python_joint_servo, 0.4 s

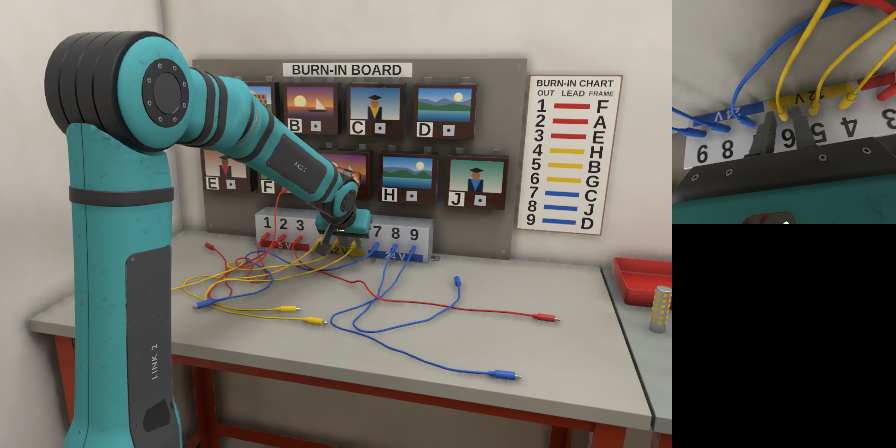R joints 0 2 117 20 17 -25, 792 25 845, 70 10 -70, -14 99 0, 24. Camera -325 -465 1277, 86 41 -30, 43 -90 -1
arm.servo_j([-0.004, 0.042, 2.036, 0.351, 0.293, -0.432])
arm.gripper.move(0.024)

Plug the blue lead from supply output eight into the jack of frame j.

arm.servo_j([0.027, -0.055, 2.056, 0.338, 0.375, -0.433])
